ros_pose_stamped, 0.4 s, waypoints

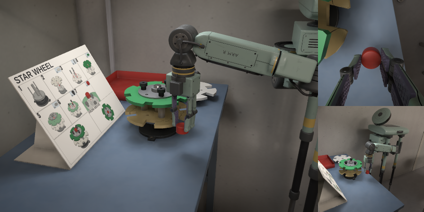R 545 363 967, 0 0 -100, -95 31 0, 34. Base. Camera 371 1198 1380, 26 -88 -39, -96 -28 -1
pose: {position: {x: 0.5452, y: 0.3630, z: 0.9667}, orientation: {x: -0.586, y: 0.810, z: 0.001, w: 0.001}}
gripper: {position: 0.0345}
base: {forward: 0.0000, left: 0.0000, turn_left: 0.000}

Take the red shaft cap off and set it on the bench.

pose: {position: {x: 0.5410, y: 0.3684, z: 0.8953}, orientation: {x: -0.532, y: 0.847, z: 0.000, w: 0.000}}
gripper: {position: 0.0288}
